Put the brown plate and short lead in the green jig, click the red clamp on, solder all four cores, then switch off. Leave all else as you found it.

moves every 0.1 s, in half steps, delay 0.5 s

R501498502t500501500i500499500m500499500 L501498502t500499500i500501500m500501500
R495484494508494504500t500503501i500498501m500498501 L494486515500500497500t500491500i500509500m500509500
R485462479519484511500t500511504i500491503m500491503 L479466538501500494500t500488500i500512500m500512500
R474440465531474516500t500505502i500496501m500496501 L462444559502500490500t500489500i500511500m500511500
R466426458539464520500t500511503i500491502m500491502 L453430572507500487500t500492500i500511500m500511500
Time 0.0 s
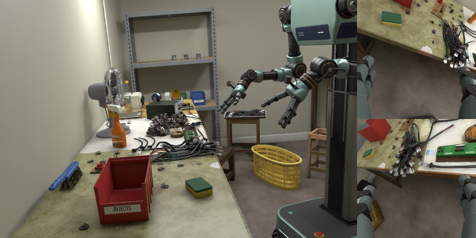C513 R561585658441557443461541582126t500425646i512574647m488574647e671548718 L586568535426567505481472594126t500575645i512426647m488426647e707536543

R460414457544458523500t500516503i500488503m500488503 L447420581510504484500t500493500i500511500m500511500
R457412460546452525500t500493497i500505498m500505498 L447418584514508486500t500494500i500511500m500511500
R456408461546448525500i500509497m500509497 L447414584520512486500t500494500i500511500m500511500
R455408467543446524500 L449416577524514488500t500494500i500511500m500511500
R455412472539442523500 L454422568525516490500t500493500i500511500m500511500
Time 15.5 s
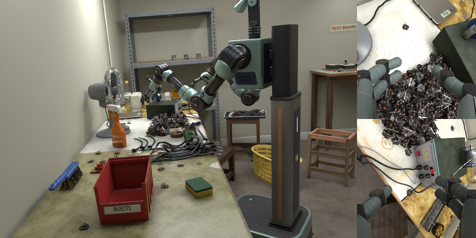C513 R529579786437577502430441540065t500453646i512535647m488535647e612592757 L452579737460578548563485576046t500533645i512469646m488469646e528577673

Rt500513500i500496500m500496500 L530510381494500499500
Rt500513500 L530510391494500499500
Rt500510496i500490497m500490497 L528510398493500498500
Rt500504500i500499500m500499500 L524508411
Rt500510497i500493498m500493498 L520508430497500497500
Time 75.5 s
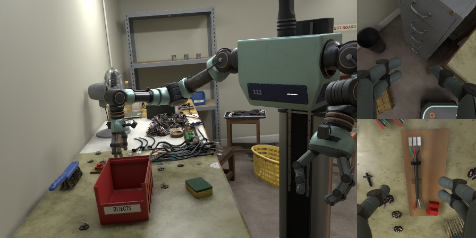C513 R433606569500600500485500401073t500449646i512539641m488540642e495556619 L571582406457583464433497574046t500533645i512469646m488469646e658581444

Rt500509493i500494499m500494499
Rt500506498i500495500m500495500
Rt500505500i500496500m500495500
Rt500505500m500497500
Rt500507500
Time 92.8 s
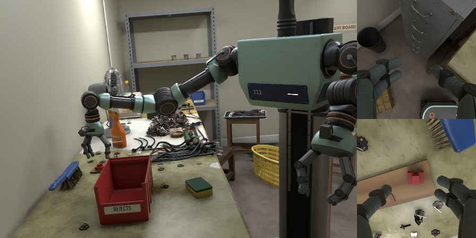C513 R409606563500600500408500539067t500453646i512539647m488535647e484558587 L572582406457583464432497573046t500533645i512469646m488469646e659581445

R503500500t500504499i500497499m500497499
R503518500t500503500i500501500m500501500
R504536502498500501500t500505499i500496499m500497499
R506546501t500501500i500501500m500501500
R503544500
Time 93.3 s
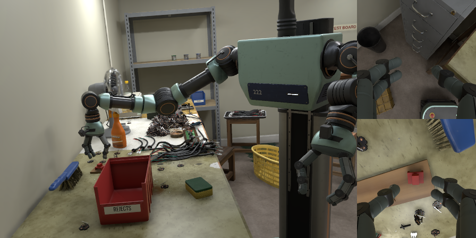C513 R409606563500600500408500539049t500464645i512531647m488530646e484559587 L572582406457583464432497573046t500533645i512469646m488469646e659581445

R503536500m500502501
R503526500
hold
R503502500
hold
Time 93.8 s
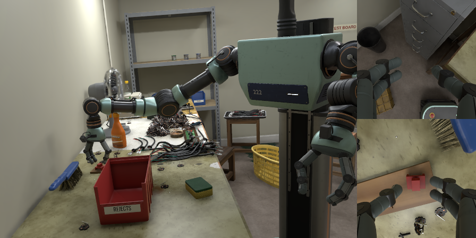C513 R409614564500600500408500539043t500469645i512529646m488529646e485561587 L572582406457583464432497573046t500533645i512469646m488469646e659581445

Rt500503500i500496500m500496500
Rt500504500i500495500m500495500
Rt500504500m500495500
Rt500504500i500495500m500495500
Rt500504500i500496500m500495500
Rt500504500i500496500m500495500
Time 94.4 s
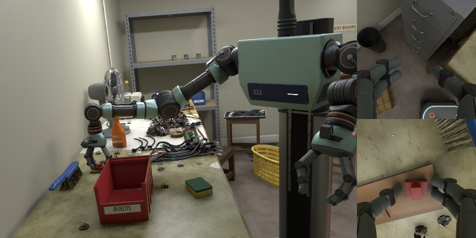C513 R409619563499600500408500539045t500468645i512530646m488531647e486562586 L572582406457583464432497573046t500533645i512469646m488469646e659581445

Rt500504500i500496500m500495500
Rt500499500i500501500m500495500
Rt500500501i500499500m500499500
Rt500512496i500491497m500491497
Rt500525491i500481494m500482494
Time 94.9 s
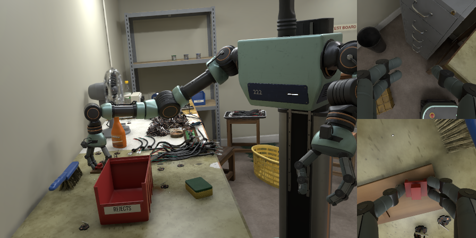C513 R409619563499600500408499539033t500474645i512524646m488525647e486562586 L572582406457583464432497573046t500533645i512469646m488469646e659581445

Rt500532484i500475490m500476490
Rt500530486
R501494502t500530485i500475490m500475490
R501488502t500529486
R501478502
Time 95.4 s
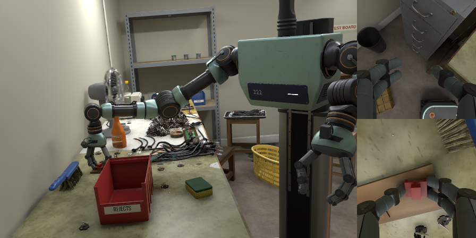C513 R409619563499600500408500539029t500476645i512522646m488523647e486562586 L572582406457583464432497573046t500533645i512469646m488469646e659581445

R503472500
R503464500
R503464500
R503474500
hold
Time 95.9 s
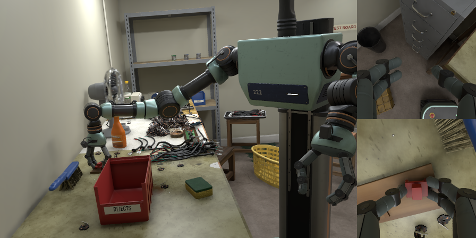C513 R409618563499600500408500539027t500478645i512522646m488523646e486562586 L572582406457583464432497573046t500533645i512469646m488469646e659581445

R501496502
hold
R504492502500498500500
R511470501500488503500
R521446501499476508500
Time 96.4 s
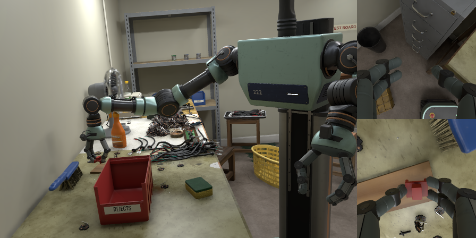C513 R409611563499600500408500539027t500478645i512522646m488523646e485560588 L572582406457583464432497573046t500533645i512469646m488469646e659581445

R537432501499456514500
R551434500501440517500
R555434502501438517500
R550438501500448513500
R531458500501468507500
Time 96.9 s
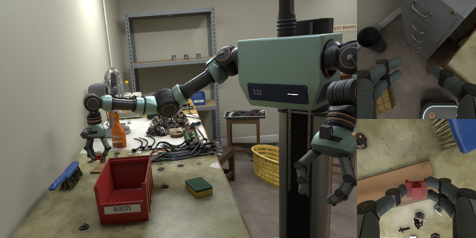C513 R410607563498600499406498534027t500478645i512522646m488523646e485560589 L572582406457583464432497573046t500533645i512469646m488469646e659581445

R514484499
hold
R500500500499500498500
hold
hold
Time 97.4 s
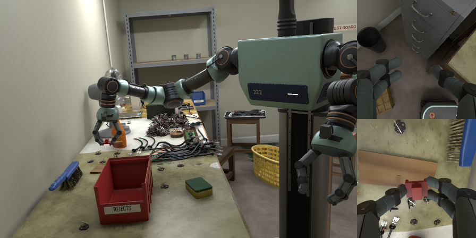C513 R421591563485599496402485489027t500478645i512522646m488523646e490556611 L572582406457583464432497573046t500533645i512469646m488469646e659581445

hold
hold
B499501497
B495502488
B490505474
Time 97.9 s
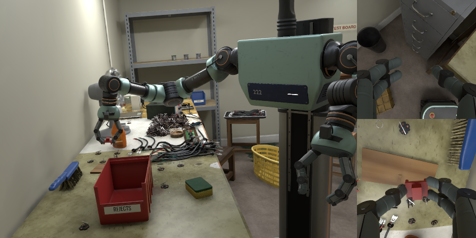C513 R422591563485599496402485487027t500478645i512522646m488523646e490555613 L572582406457583464432497573046t500533645i512469646m488469646e659581445

B485507460
B480510448
B476512438
B473514429
B472515424
B471515422
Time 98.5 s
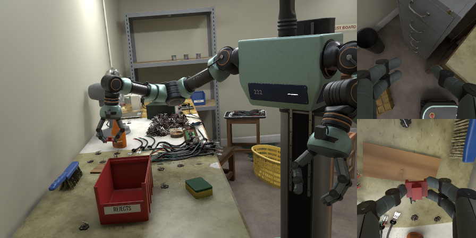C513 R424591570485599497402485490027t500478645i512522646m488523646e495555617 L569582407456583465435497576046t500533645i512469646m488469646e657581444

B471516420
B472515424
B474514429
B477512437
B482509449
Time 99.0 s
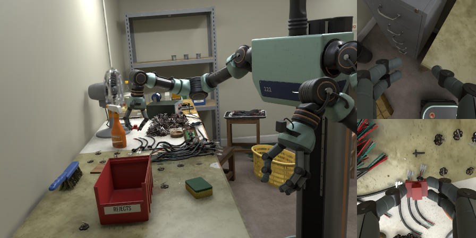C513 R447590614485599500402485512027t500478645i512522646m488523646e526555644 L552582423449583476453497588046t500533645i512469646m488469646e646581439

B485507460
B490504474
B496502488
hold
hold
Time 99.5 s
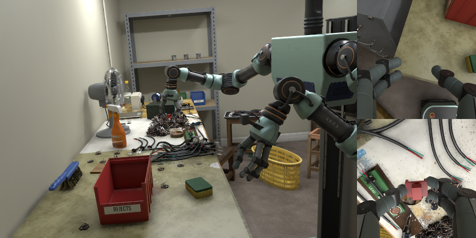C513 R486590657485599503408485537027t500478645i512522646m488523646e570555665 L538582445444583490478497597046t500533645i512469646m488469646e632581436

hold
hold
hold
R515522493502482496500
R527546486501462492500
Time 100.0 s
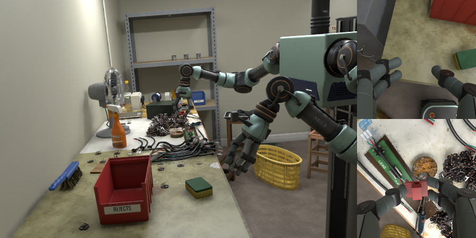C513 R500591668485599505412485545027t500478645i512522646m488523646e584555669 L534582453444583494486497599046t500533645i512469646m488469646e627581436

R539550481499446486500
R545540482499438483500
R536538484499450486500
R525546490497466490500
R513546494498484494500
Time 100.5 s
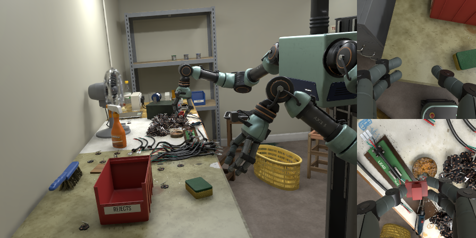C513 R500592668486599505410486541027t500478645i512522646m488523646e585555670 L534582453444583494486497599046t500533645i512469646m488469646e627581436

R506538498
R502522499
hold
hold
hold
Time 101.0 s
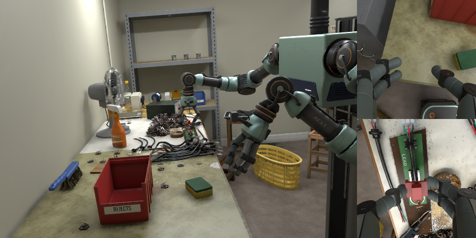C513 R509605663497600500400497499027t500478645i512522646m488523646e589558670 L534582453444583494486497599046t500533645i512469646m488469646e627581436

R502502499t500536480i500469486m500469487
R500510500t500538478i500467485m500468486
R500514500
R502514499
R502512499
R503512500
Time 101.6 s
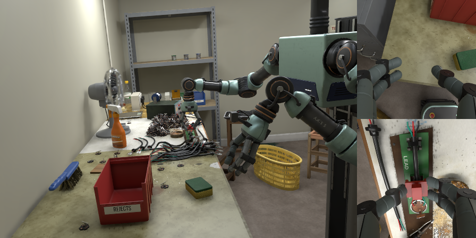C513 R509610663498600499400498497027t500478645i512522646m488523646e589561668 L534582453444583494486497599046t500533645i512469646m488469646e627581436

R503512500
R502510499
R502510499
R502516499
R502520499
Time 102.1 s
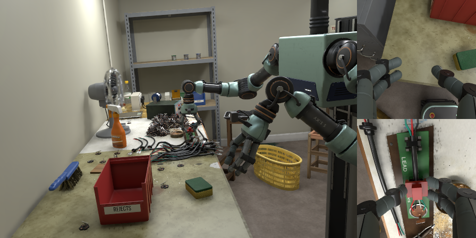C513 R509614663498600499400498497027t500478644i512522646m488522646e589563667 L533582453444583494486497599046t500533645i512469646m488469646e627581436

R502524499
R502528499
R503530500
R503530500
hold
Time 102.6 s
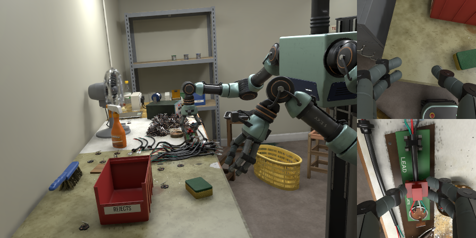C513 R509615663498600500400498497027t500478644i512522646m488523646e589564666 L534582453444583495486497599046t500533645i512469646m488469646e627581436

R503520500
R503510500
R503504500
R503496500
R502494499
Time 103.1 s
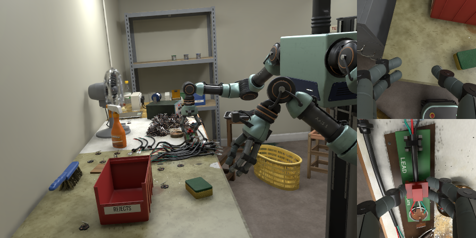C513 R509616663497600500400497497027t500479644i512522646m488523646e589565666 L534582452444582495486497599046t500533645i512469646m488469646e627581436

R502494499
hold
hold
hold
R502502499
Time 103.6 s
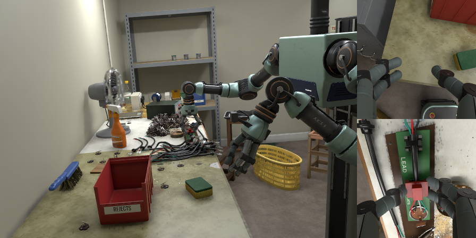C513 R509615663498600500400498497027t500479644i512522646m488523646e589564666 L533582453444583494486497599046t500533645i512469646m488469646e627581436

R502508499
R502514499
R502516499
R503522500
R503526500
R503530500
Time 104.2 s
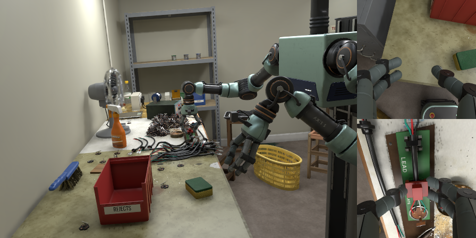C513 R509615663498600500400498497027t500479644i512522646m488523646e589564666 L534582453444583494486497599046t500533645i512469646m488469646e627581436

R503534500
R503536500
R500536500
R502536499
hold
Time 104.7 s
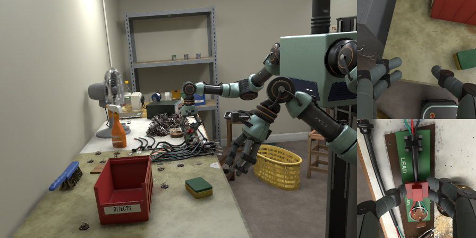C513 R509616663497600500400497497027t500479644i512522646m488523646e589564666 L534582452444582495486497599046t500533645i512469646m488469646e627581436

hold
R503526500
R503514500
R503506500
R502500499
R502494499
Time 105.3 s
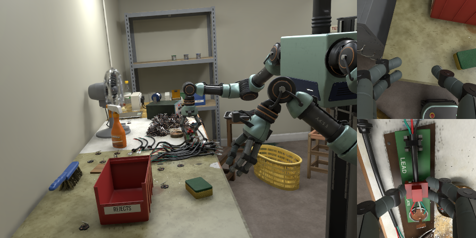C513 R509616663497600501400497497027t500478644i512522645m488522646e589565665 L534582452444582495486497599046t500533645i512469646m488469646e627581436

R502492499
hold
hold
hold
Rt500521491i500483494m500483494 L494518502496524498500
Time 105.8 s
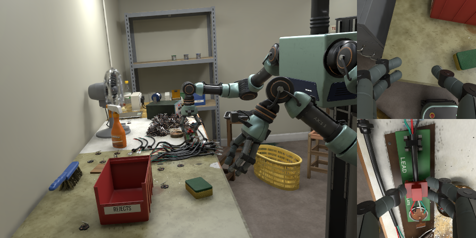C513 R509616663498600500400498497027t500478644i512522646m488522646e589564666 L534582453444583494486497599046t500533645i512469646m488469646e627581436

R502496499t500499500i500499500m500499500 L489538512491548495500
Rt500499500i500501500m500501500 L492554538486558496500
R503494500 L499556565485558497500
R504478499t500500499i500501500m500501500 L504556584483556498500
R503460497501498502500t500499500i500503500m500503500 L508550586483550498500
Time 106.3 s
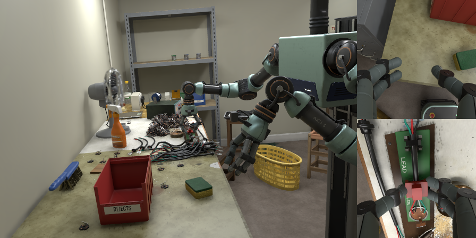C513 R509615663498600499400498497027t500478644i512522646m488522646e589564666 L533582453444583495487497599046t500533645i512469646m488469646e627581436

R506444485502488506500t500497500i500504500m500504500 L510544579487542500500
R510444468503474510500t500496501i500505500m500504500 L509536565490534500500
R514454447507456515500t500496501m500503500 L506522539494522499500
R517470432509442518500
R521480421514436520500 L502500499
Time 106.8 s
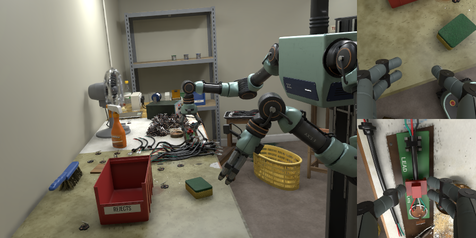C513 R509612663498600500400498497032t500475644i512524646m488524647e589563667 L532596468449585511536510593046t500533645i512469646m488469646e626591451

R521484418515434519500t500499500
R523486414515430516500
R525486410514430514500
R528488408512430508500
R531486405509430505500
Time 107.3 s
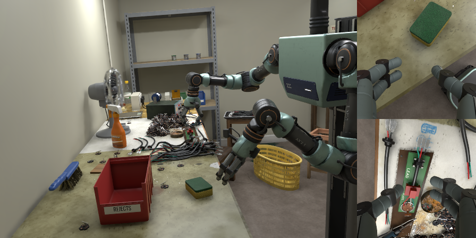C513 R511602652486599503408488463041t500471645i512529646m488529647e594555673 L533602479452586516554515583046t500533645i512469646m488469646e626598474

R529488415506438501500
R526490430503450497500
R518494455500468497500
hold
hold
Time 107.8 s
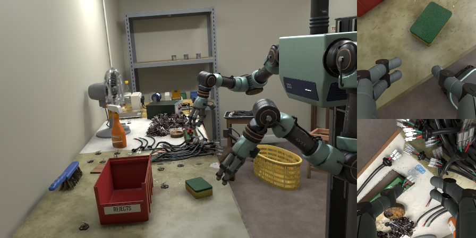C513 R517599629472596502449486415042t500470645i512529646m488529647e598559672 L533602479452586516554515583046t500533645i512469646m488469646e626598474

hold
hold
R502498499
L500500497
hold
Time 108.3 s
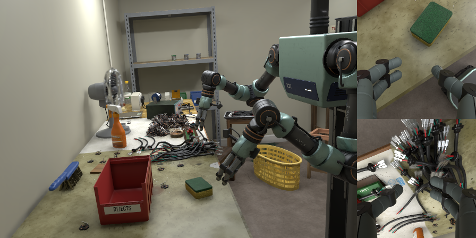C513 R521597617473596495476488404042t500470645i512529646m488529647e596572662 L533602479452586516554515583046t500533645i512469646m488469646e626598474

hold
hold
R502496499 L501496502
R502488499e499494496 L503488500e498490504
R503476500e500480497 L502476499e500478503
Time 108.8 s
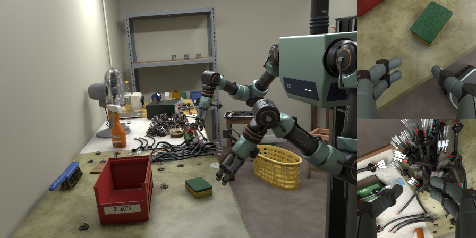C513 R521597617473596495476488404042t500470645i512529646m488529647e596572662 L533602479452586516554515583046t500533645i512469646m488469646e626598474

R503464500e502466499 L502464499e500464500
R503454500e499458498 L502456499e498458501
R502444499e494452499 L502446499e494454499
R502442499e494452499 L502444499e493454498
R503450500e497456500 L502448499e497454500
R503456500e502458499 L503456500e500456500
